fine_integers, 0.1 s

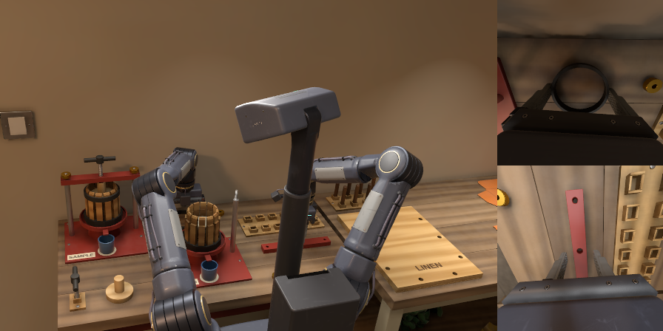R 419 -242 49, 0 0 -100, 100 -1 0, 50. L 630 79 14, 0 0 -100, -8 -100 0, 105. Base. Camera -809 387 988, 83 -30 -46, -31 -95 7
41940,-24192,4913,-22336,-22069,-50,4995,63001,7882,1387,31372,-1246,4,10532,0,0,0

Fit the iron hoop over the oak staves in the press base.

41930,-24195,4922,-22334,-22069,-54,4995,62914,7929,3603,31370,-1247,17,9000,-15,0,3
